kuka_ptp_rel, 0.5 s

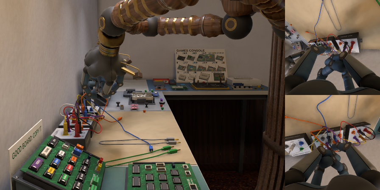R joints 44 90 -88 113 81 -77 34, 695 -108 165, 24 17 -96, 78 56 30, 0, tips 0 21 146, 8 -1 175, 0 -24 104, -9 0 175. L joints 55 100 -98 118 103 -44 -12, 654 87 188, 19 -54 -82, -27 77 -57, 0, tips 0 -20 148, 20 0 179, 0 24 106, -20 0 179. Torso joints 299. Base. Camera 581 1174 383, -6 -98 -18, -100 6 0

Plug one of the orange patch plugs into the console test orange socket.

R: PTP_REL {A1 2.17, A2 1.31, A3 5.07, A4 0.87, A5 2.18, A6 0.95, A7 -4.27}
R: SET_thumb({thumb_x 0.0, thumb_y 0.0, thumb_z -1.4})
L: PTP_REL {A1 -0.02, A2 -0.08, A3 -0.15, A4 0.01, A5 -0.16, A6 0.10, A7 0.03}
L: SET_thumb({thumb_x 0.0, thumb_y 0.3, thumb_z 2.4})
SET_torso({t1 1.6})
